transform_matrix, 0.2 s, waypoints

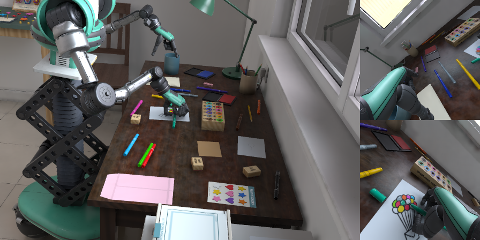R 445 -20 -3, 0 0 -100, 100 1 0, 15, tips 18 26 106, 17 67 108, 6 44 74, -10 40 66, -21 39 59. L 364 318 167, 0 0 -100, -100 0 0, 72, tips 15 12 123, 15 -105 124, 6 -44 75, -10 -40 66, -22 -39 60. Base. Camera 477 -1621 780, -1 90 -44, 100 5 8
right matrix: -0.015 1.000 0.004 0.445 1.000 0.015 0.004 -0.020 0.004 0.004 -1.000 -0.003; gripper: 0.015; thumb: 0.018 0.026 0.106; index: 0.017 0.067 0.108; middle: 0.006 0.044 0.074; ring: -0.010 0.040 0.066; little: -0.021 0.039 0.059
left matrix: 0.000 -1.000 0.000 0.364 -1.000 0.000 0.000 0.318 0.000 0.000 -1.000 0.167; gripper: 0.072; thumb: 0.015 0.012 0.123; index: 0.015 -0.105 0.124; middle: 0.006 -0.044 0.075; ring: -0.010 -0.040 0.066; little: -0.022 -0.039 0.060
base: 0.000 0.000 0.000

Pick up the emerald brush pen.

right matrix: -0.015 1.000 0.003 0.445 1.000 0.014 0.004 -0.020 0.004 0.004 -1.000 -0.004; gripper: 0.009; thumb: 0.018 0.031 0.106; index: 0.018 0.062 0.108
left matrix: 0.000 -1.000 0.000 0.364 -1.000 0.000 0.001 0.318 -0.001 0.000 -1.000 0.167; index: 0.016 -0.106 0.124; middle: 0.007 -0.043 0.075; little: -0.021 -0.039 0.060
